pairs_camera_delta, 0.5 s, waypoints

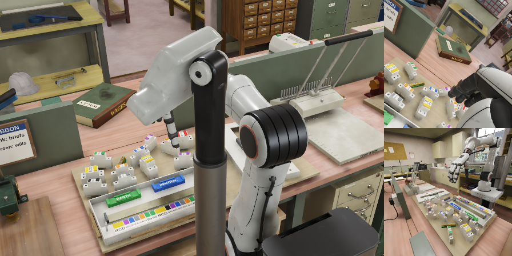R -87 5 1320, 3 84 54, -45 -47 76, 136, tips 21 -15 175, 30 148 177, 6 149 178, -18 150 173, -40 147 146. Base. Camera 1009, -3 -84 -53

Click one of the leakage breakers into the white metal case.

position x=+1 y=+32 z=+21 rotation rx=-0.1 ry=-0.1 rz=+0.1 | base forward=+0 left=+0 turn_left=+0.0
